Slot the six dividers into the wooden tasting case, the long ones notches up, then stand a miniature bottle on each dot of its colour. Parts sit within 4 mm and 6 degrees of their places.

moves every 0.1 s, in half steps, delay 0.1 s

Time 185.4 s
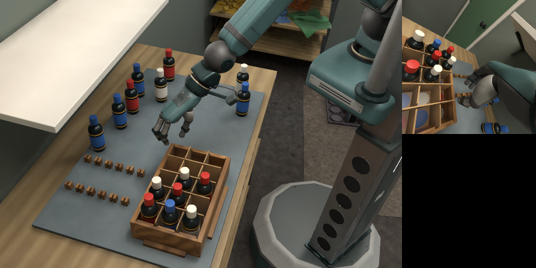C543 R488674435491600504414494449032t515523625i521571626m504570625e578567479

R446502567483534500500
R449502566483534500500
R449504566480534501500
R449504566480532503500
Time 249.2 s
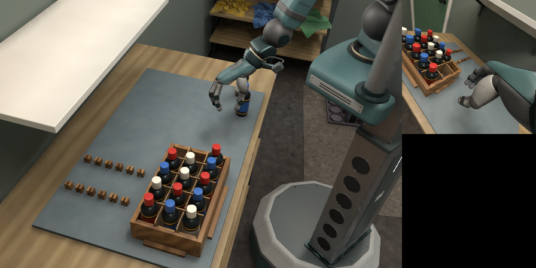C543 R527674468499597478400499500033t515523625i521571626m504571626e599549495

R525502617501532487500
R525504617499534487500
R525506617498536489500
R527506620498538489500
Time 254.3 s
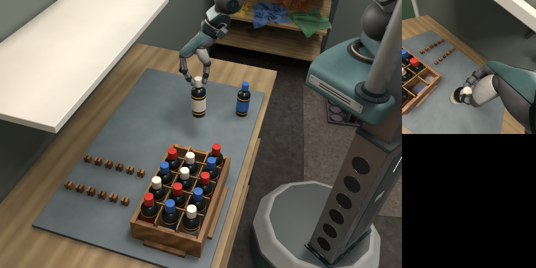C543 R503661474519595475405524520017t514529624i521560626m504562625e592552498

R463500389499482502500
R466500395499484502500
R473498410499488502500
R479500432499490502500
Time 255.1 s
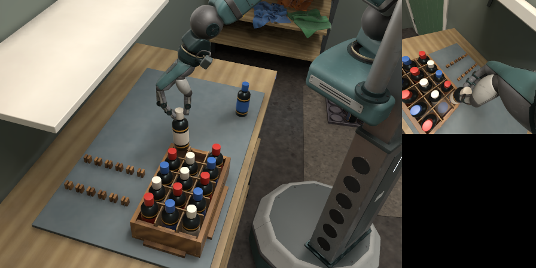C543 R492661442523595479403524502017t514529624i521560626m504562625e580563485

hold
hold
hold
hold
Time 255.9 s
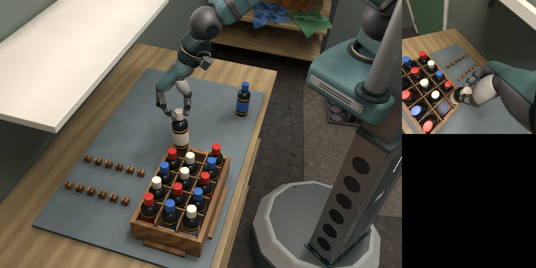C543 R492661442523595479403524501017t514529624i521560626m504562625e580563485

R501512498503488508500
R501530498502492507500
R501552498500496504500
R500564500
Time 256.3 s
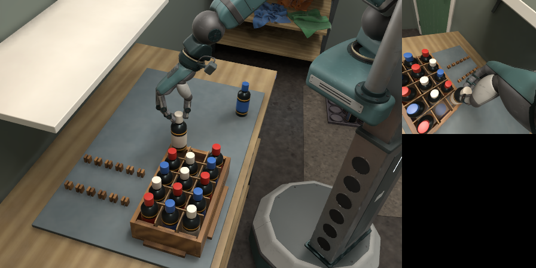C543 R492665441520596482402519495017t514529624i521560626m504562625e580564484

R500564500
R501558503t502510497m500499500
R502548501
R502536501
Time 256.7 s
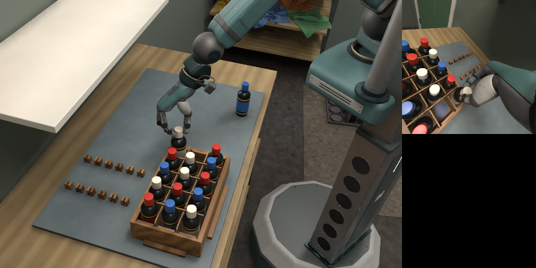C543 R492678441519597482402518494017t515529624i521560626m504562625e575569482

R502526501
hold
hold
R500500500
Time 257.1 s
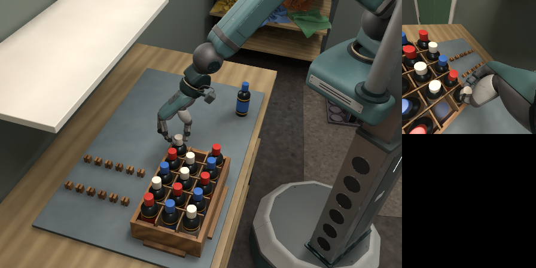C543 R492684441519597482402518494017t515530624i521561626m504563625e573572481

R500500500
Rt501506499i500494499
Rt500502500i500498500m500499500
Rt500499500i500501500m500501500
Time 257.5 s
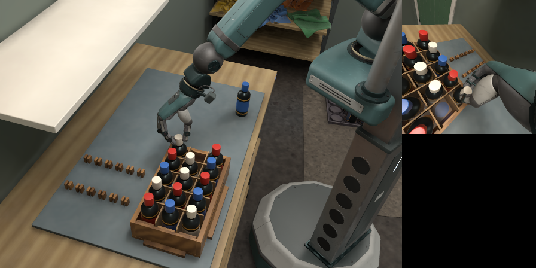C543 R492684441519597482402518494017t515530624i521561626m504563625e573572481

Rt500497500i500504500m500504500
Rt500495500i500505500m500506500
Rt500493500i500510499m500507500
Ri500507499
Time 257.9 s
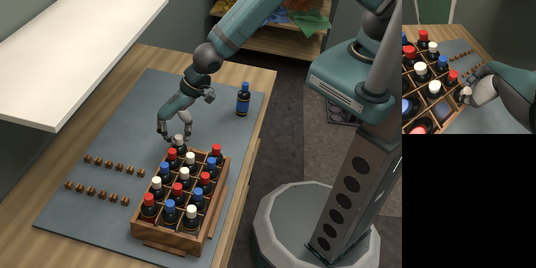C543 R492684441519597482402518494024t515526624i521564626m504566625e573572481

Rt500497500
Rt500501500
hold
R500498500
Ri500499500
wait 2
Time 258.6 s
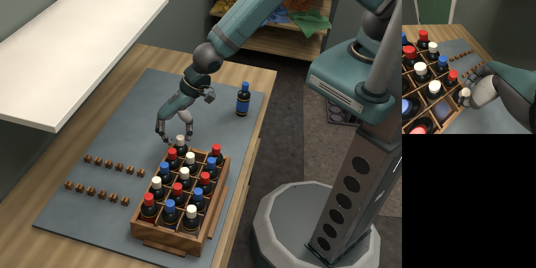C543 R492684441519597482402518494033t515523624i521570625m504571625e573572481

R502500501499498504500
R504500501499498508500
R506500500497496514500
R508500501495494518500t500505500i500495500m500495500
R508502501497494518500
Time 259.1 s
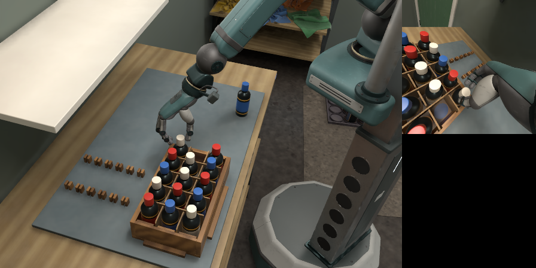C543 R492684441514597481401513492032t515523624i521570625m504571625e574571482

R506500500496494516500t500505500i500495500m500495500
R504500500498496512500t500504500i500495500m500495500
R504500500t500504500i500495500m500495500
R502502501499500502500t500504500i500495500m500495500
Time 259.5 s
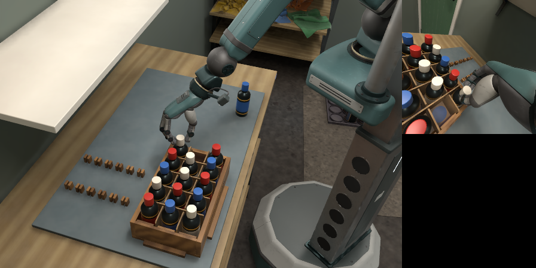C543 R493684441504598480401501488021t515528624i521564626m504565625e575569482

Rt500499500i500499500m500495500
Rt500502499i499497499m500499499
Rt501507498i499495498m500499499
Rt501509498
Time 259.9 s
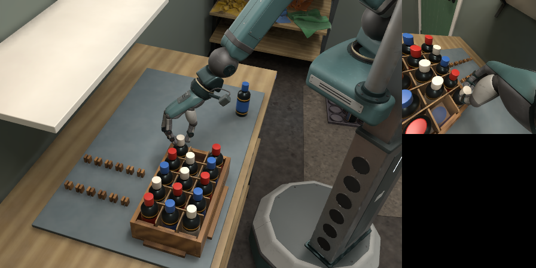C543 R493684441503598479401500488018t515528625i521562626m504561626e575569482

Rt501507499i500497499
hold
Rt500506499i500496499
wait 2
R500492500i500495499m500498499
R497486501
R496482500t500507498
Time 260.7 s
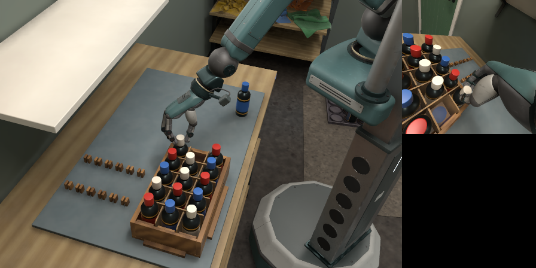C543 R493684441503598479401500488017t515530625i521562626m504562625e576569482

R496486500t501507498
R497492501
Rt501508498i499495498
R500498500
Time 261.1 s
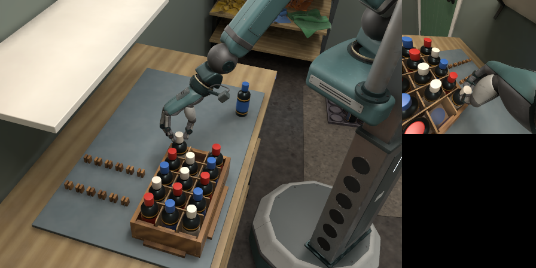C543 R492681442503598480401500488017t515530624i522561626m504562625e576568483

hold
hold
hold
hold
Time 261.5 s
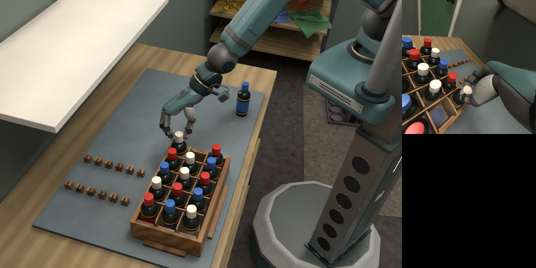C543 R492681441503598480401500488017t515530624i521561625m504562625e576568483

R501504503
R501510503
R501512503
R499510502
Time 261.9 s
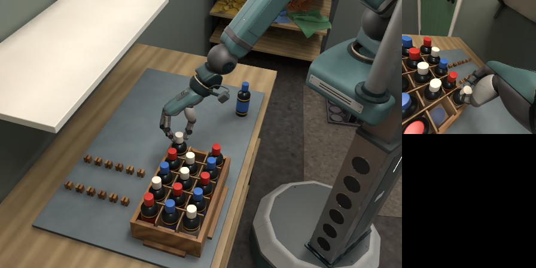C543 R493682442503598480401500488017t515530624i521561625m504562625e576568482

R499506502
hold
hold
hold
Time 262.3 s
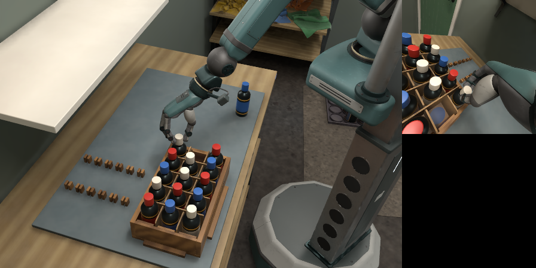C543 R492684442503598480401500488017t515530624i521561625m504562625e575569482

Rt500504499i500497499m500499499
Rt501500500i500499500m500499500
Rt500498500i500502500m500502500
Rt500496500i500504500m500504500
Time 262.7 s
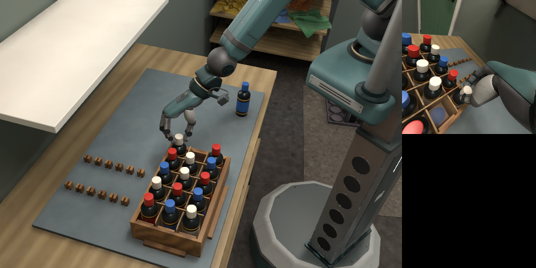C543 R492684442503598480401500488017t515529624i521562625m504562625e575569482

Rt500493500i500508500m500509500
Rt500495500i500507500m500507500
Rt500498500
hold
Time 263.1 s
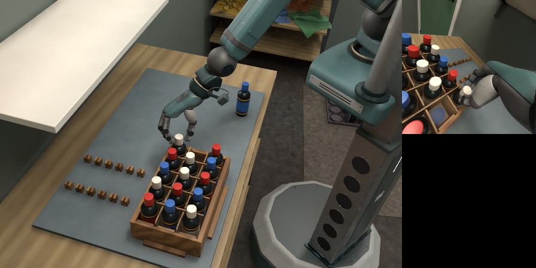C543 R492684442503598480401500488030t515523624i521569626m504569625e575569482

hold
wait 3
R502482501
R503464503
R514450518503500499500
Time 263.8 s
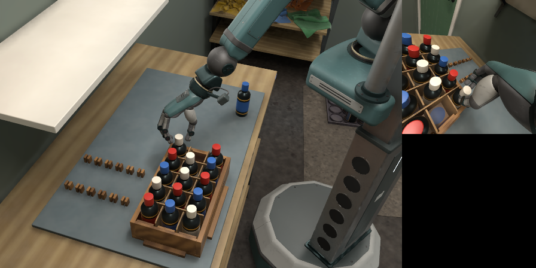C543 R492683442503598480401500488032t515524624i521570625m504570625e576568482

R528448539503500497500
R545466562506502496500
R560490579509500493500
R567502588512500492500
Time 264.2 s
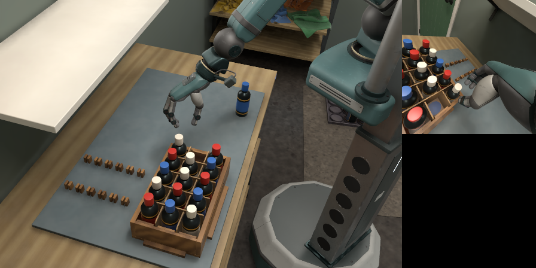C543 R498674449504598482401502489032t515524624i521570625m504570625e583560487

R568504591512502492500
R567504592510504491500
R567506592511504489500
R567506592511504489500
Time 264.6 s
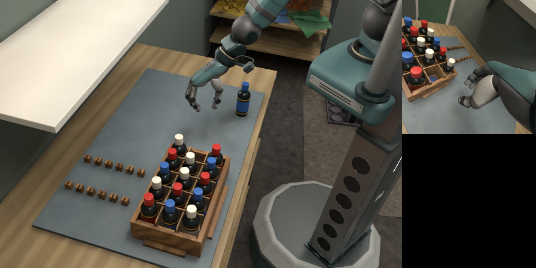C543 R512674468509599489401508491032t515524624i521570625m504570625e591553494

R567506592511506489500
R566504594508508490500
R566504594509508488500
R565504594509510488500
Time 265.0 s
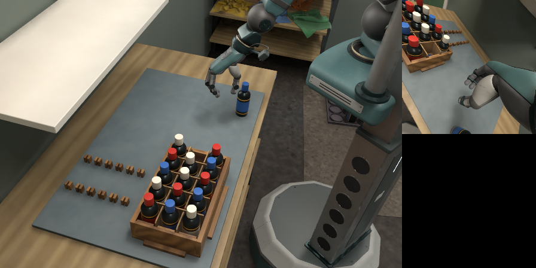C543 R527675486515599495401515496032t515524624i521570625m504570625e599548501

R563506593506510490500
R554504581505510491500
R542504563503508493500
R523508539502506494500
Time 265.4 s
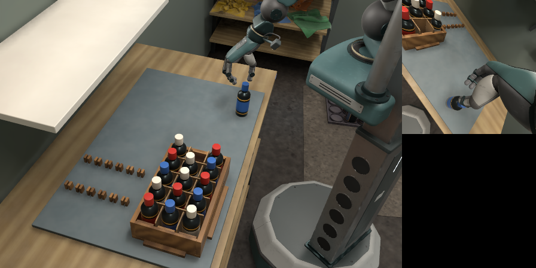C543 R540676503522598498402522504032t515524624i521570625m504570625e606545507

R508512518
hold
hold
hold
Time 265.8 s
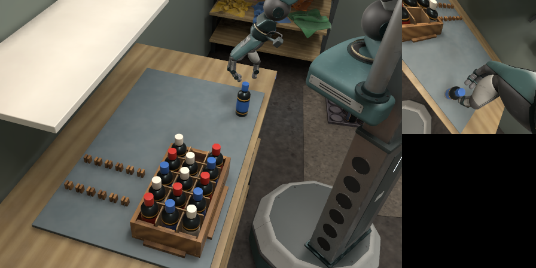C543 R543678508524597498403524507032t515524624i521570625m504570625e606545508

hold
hold
R499510502
R501520503t501506500i500495500m500495500
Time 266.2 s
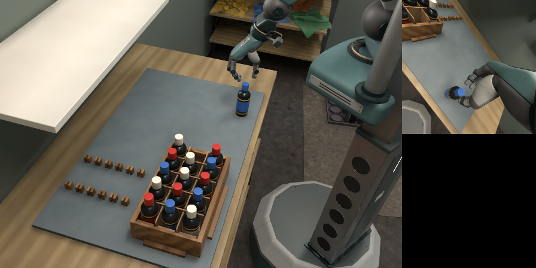C543 R543678508524597498403524507032t515524624i521570625m504570625e606545508

R500530500
R500534500t500506500i500495500m500495500
R500530500t500505500i500494500m500495500
R502524501t500504500i500495500m500495500
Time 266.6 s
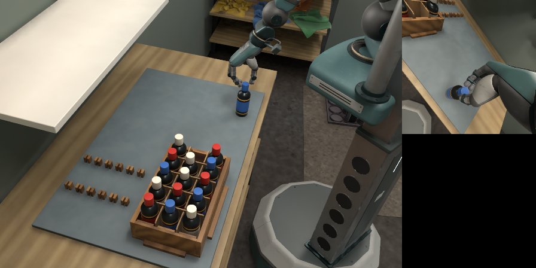C543 R543684509524597498403524507021t515529624i521565626m504565625e600548508

R502514501t500499500i500499500m500495500
Rm500498500
Rt500506499i500496499m500500499
Rt501511497i499494498
Rt501509498
Rm500499500
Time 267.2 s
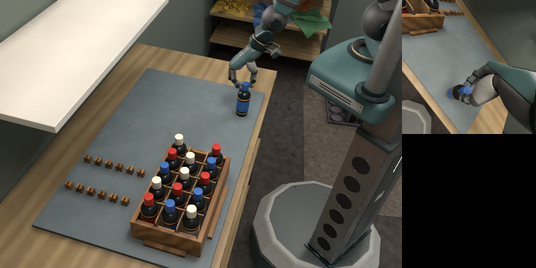C543 R543687509524597498403524507017t515530625i521563626m504562625e597549509

Rt501506499
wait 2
R499486497
R494472489500496500500
R480464462500488500500
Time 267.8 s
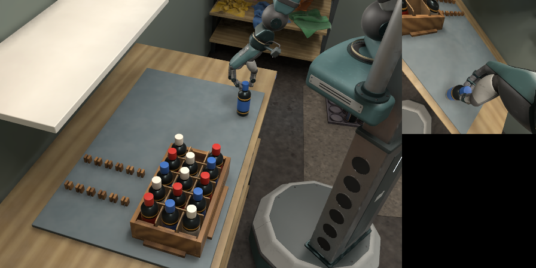C543 R543686508524597498403524507018t515530625i521563625m504562625e597549509

R466466433500480500500
R454464414500476500500t500507498
R451464406500474500500t500508498i500494499m500498499
R452462402500476500500t500509498
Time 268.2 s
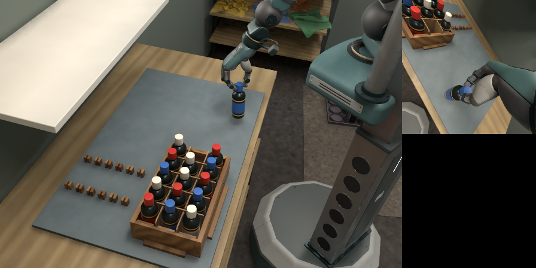C543 R536678495524597502403524492017t515530625i521563625m504562625e601547504

R451464400500478500500i500493498
R451464400500478500500t501508498
R451464400500480500500
R452462402500482500500
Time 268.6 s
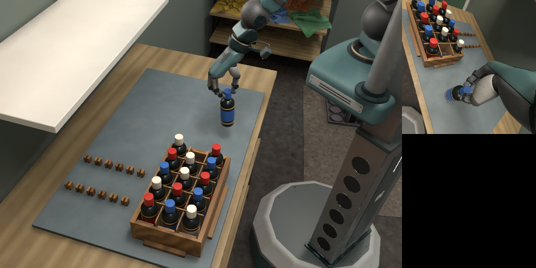C543 R526671478524597506406525478017t514531625i521563626m504562625e599549498

R454462403499484502500
R454464403499484502500
R452464402499486502500
R453464405500486500500
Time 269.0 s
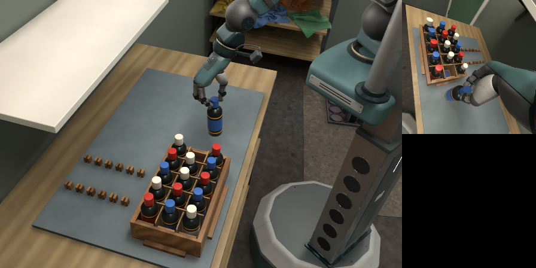C543 R515663456523597509410525465017t514531625i521563625m504562625e594552491

R456468410500488500500
R466488427499490502500
R476508450499494502500
R489518474
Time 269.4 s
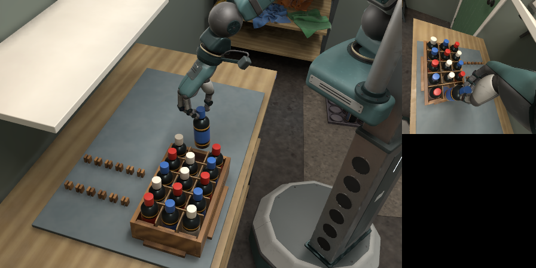C543 R506658439522597511413525457017t514531625i521563625m504562625e588557484

R497516490
hold
hold
hold
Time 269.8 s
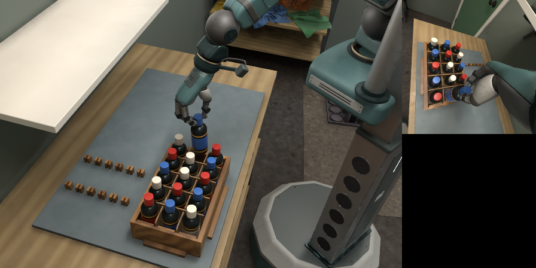C543 R505661437522597511413524457017t514531625i521563625m504562625e586560482

R499500502500500500500
hold
hold
hold
R502502501498500506500
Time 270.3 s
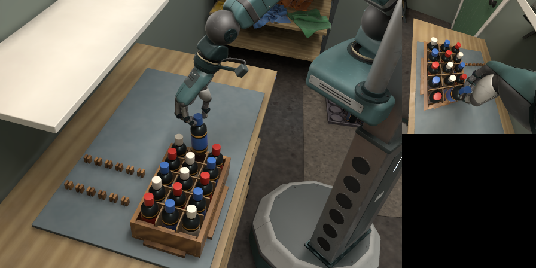C543 R505661437522597511413524457017t514531625i521563625m504562625e586560482

R504506501496498509500
R506520502496498511500
R504536501496500511500
R502556501
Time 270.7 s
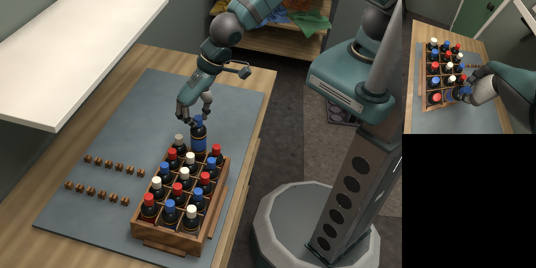C543 R505663437516598509412519455017t514531625i521563625m504562625e587559482

R502568501499500502500
R502570501
R500562500t502508497
R500546500
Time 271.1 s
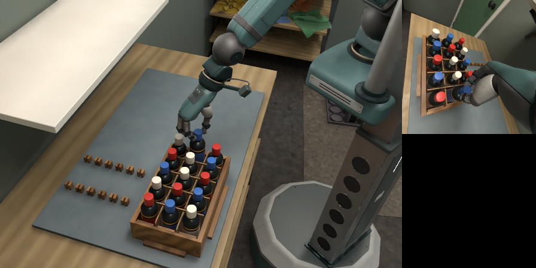C543 R505676437514599508412516455017t514531625i521563625m504562625e582563480

R499532502
R501516503
hold
hold
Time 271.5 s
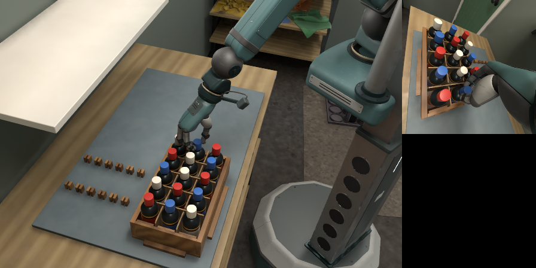C543 R505684438514599508412516455017t515531624i521563625m504562625e579567479

Rt501504499i500497499
Rt499500500i500499500m500499500
Rt500498500i500502500m500502500
Rt500496500i500504500m500505500
Rt500494500i500507500m500508500
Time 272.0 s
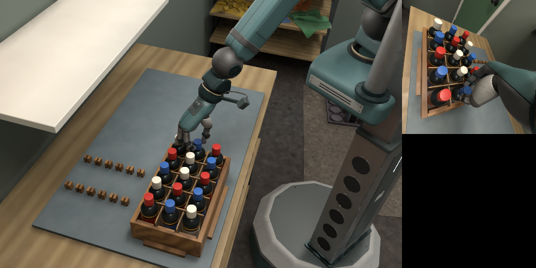C543 R505684438514599508412516455019t515529624i521564626m504562625e579567479

Rt500494500
hold
Ri500501500
Rt501500500
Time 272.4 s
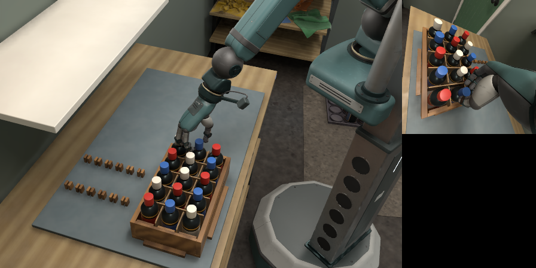C543 R505684438514599508412516455032t515523624i521571626m504570625e579567479

hold
R500498500
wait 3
R502500501498500506500
R506502500494500510500t500504500i500494499m501495500
R508502501492500516500
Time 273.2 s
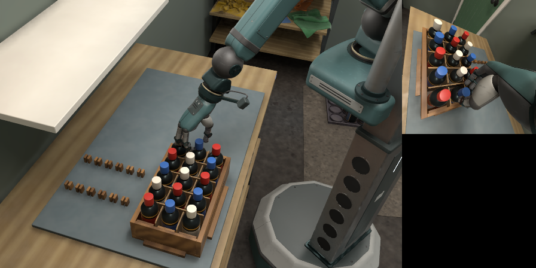C543 R505684438513599507412514455032t515523624i521571626m504570625e579566479

R507502503491502518500i500495500
R506502502492502514500t500503500i500496500m500495500
R504500501495500509500t500503500i500497500
Rt500503500i500495500m500495500
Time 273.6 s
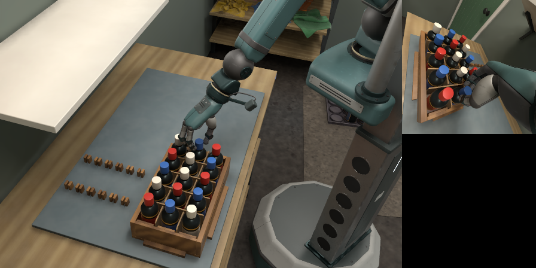C543 R506684438502600501411502455023t516527624i521564625m504565625e581565479

R502500501t499504500m500495500
Rt499499500i500501500m500498500
Rt500503499i499499499m500500499
Rt501508498i499496499m500499499
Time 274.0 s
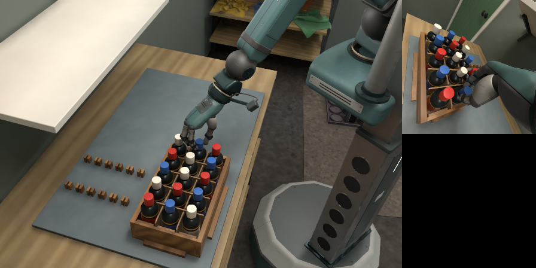C543 R506684438500600500411500455018t515528624i522561626m504561626e581564479

Rt501507498i500496499
Rt500505499i500497499
hold
hold
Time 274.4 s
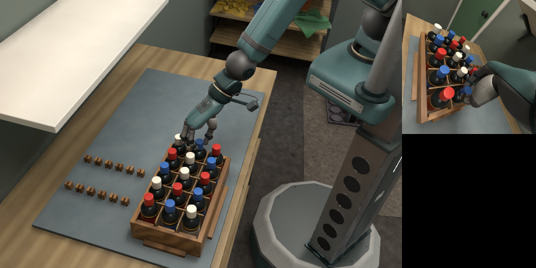C543 R506684438500600500411500455017t516529624i521562625m504562625e581564479

R498492499
R496486499
R494484498
R496486499
hold
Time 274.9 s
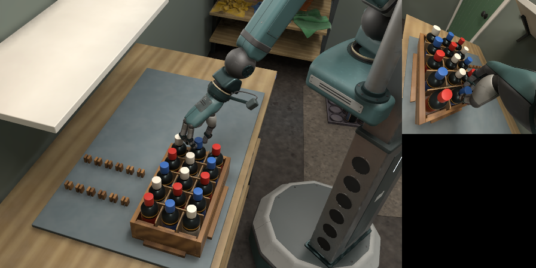C543 R506683437500600500411500455017t515529624i521562625m504562625e582564480

Rt500506499i500496499m500497499
R500498500
Rt501507499
Ri499495499m500497499
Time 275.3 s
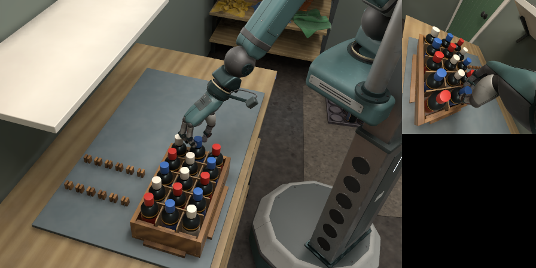C543 R505681437500600500411500455017t515529624i521562625m504561625e582563480

hold
Rt500507498
hold
hold
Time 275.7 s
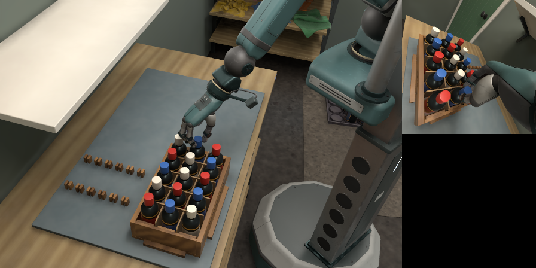C543 R505681437500600500411500455017t516530624i521561625m504561625e582563480

R501508503
R501516503
R501514503
hold
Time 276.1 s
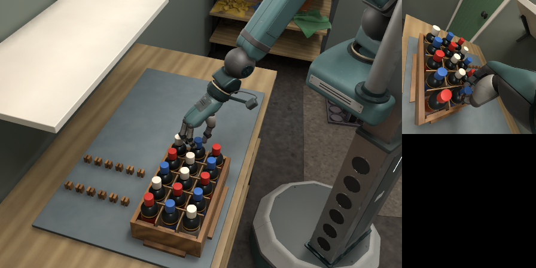C543 R505683437500600500411500455016t515530624i521561625m504561625e581564480

hold
R500498500
Rt500506499i500496499
Rt500502500i500499500m500499500
Rt500499500i500501500m500501500
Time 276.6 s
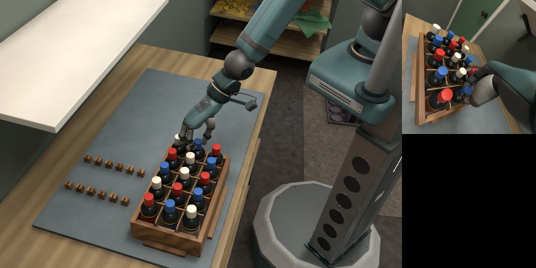C543 R505684437500600500411500455017t515529624i521561625m504561625e581565479

Rt500497500i500503500m500503500
Rt500495500i500505500m500505500
Rt500493500i500508500m500508500
Rt500497500i500506500
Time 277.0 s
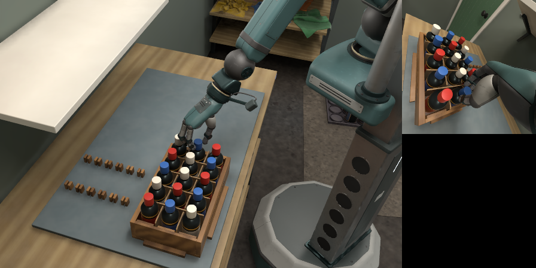C543 R505684437500600500411500455022t515526625i521564625m504564625e581564480

hold
hold
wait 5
R500484500
R504466501t500495500i500505500m500505500
